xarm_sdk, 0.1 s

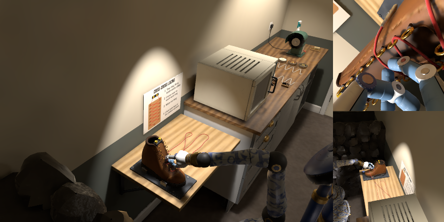R 647 37 946, 84 -18 -51, 5 97 -26, 14, tips 0 27 99, 8 3 147, -8 4 147. Base. Camera 121 1125 2038, 38 -75 -54, -87 -48 5
arm.set_servo_cartesian([646.8, 36.8, 945.5, -153.4, 55.1, -160.9])
arm.set_gripper_position(81)
arm.move_thumb(0.0, 27.2, 98.9)
arm.move_index(8.0, 3.0, 146.7)
arm.move_middle(-7.8, 3.6, 146.6)
base.move(0.0, 0.0, 0.0)

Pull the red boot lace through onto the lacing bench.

arm.set_gripper_position(58)
arm.move_thumb(0.0, 27.0, 99.3)
arm.move_index(5.2, 3.0, 145.6)
arm.move_middle(-4.7, 2.7, 145.3)
base.move(-0.1, 0.0, 0.0)
